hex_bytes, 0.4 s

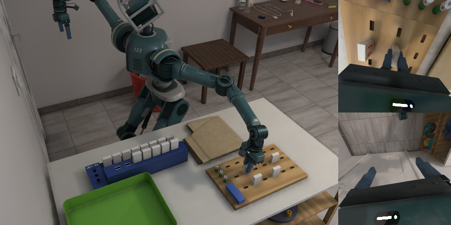R -575 724 1665, 0 100 0, 56 0 -83, 110. L 363 1090 997, -10 99 -6, -44 1 90, 15. Base. Camera 1141, 0 61 79, 100 0 0

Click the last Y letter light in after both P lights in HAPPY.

8008008008008008000008207FC6A9800800800FFF800800800
